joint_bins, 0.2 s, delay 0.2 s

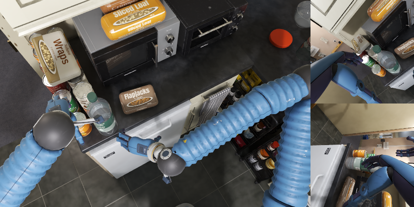R joints 138 36 -103 135 65 -68 39, 568 -22 1072, 56 -29 -77, 51 86 5, 116, tips 15 -27 139, 23 111 142, 6 111 142, -11 112 137. L joints 128 44 -79 107 86 -97 62, 661 162 1244, 0 0 -100, -100 0 0, 116, tips 15 27 139, 23 -111 142, 6 -111 142, -10 -112 137. Torso joints 229. Camera 304 64 1977, 36 -20 -91, -48 -88 0

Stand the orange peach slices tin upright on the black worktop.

133 125 124 128 128 127 128 255 128 128 128 128 128 128 128 128 128 128 128 128 129 128 128 127 128 127 128 255 128 128 128 128 128 128 128 128 128 128 128 128 126
